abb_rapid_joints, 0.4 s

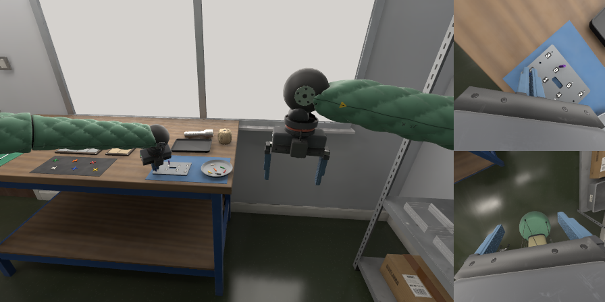R joints 96 36 -81 118 -81 99 -98, 639 -49 231, 0 0 -100, 0 -100 0, 110. L joints 103 53 -119 93 65 -69 91, 905 473 33, 36 34 -87, 68 -73 -1, 4. Torso joints 616. Camera 153 20 551, 87 17 -47, 19 -98 0
T_ROB_R: MoveAbsJ [95.6,36.5,-81.1,117.5,-80.7,98.7,-97.9], vmax, fine, tool0;
T_ROB_R: g_MoveTo 110.0;
T_ROB_L: MoveAbsJ [103.2,52.9,-118.9,92.9,65.1,-68.8,90.8], vmax, fine, tool0;
T_ROB_L: g_MoveTo 4.2;
Set_torso [615.9];

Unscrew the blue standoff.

T_ROB_R: MoveAbsJ [95.5,36.4,-81.1,117.6,-80.8,98.6,-97.7], vmax, fine, tool0;
T_ROB_L: MoveAbsJ [99.4,43.2,-115.9,78.4,77.6,-91.8,131.8], vmax, fine, tool0;
T_ROB_L: g_MoveTo 0.2;
